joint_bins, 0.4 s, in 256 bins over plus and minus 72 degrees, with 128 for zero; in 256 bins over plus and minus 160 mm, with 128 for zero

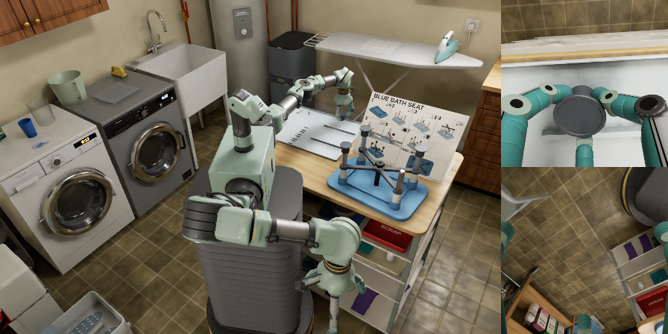R joints 3 134 -6 110 -75 89 74, 334 -455 1112, 0 0 -100, 0 100 0, 142, tips 0 -82 147, 71 41 147, -71 41 147. L joints 92 74 -105 33 -110 96 -70, 369 780 888, 3 6 -100, 100 0 3, 25, tips 0 16 146, 19 -12 146, -20 -12 146. Torso joints 329. Base. Camera 300 -960 1952, -20 75 -63, 98 19 -9

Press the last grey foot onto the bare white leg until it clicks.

128 128 128 128 128 128 128 255 128 128 128 128 128 128 128 128 128 143 131 125 139 115 139 131 18 128 128 128 128 128 128 129 127 128 128 128 128 128
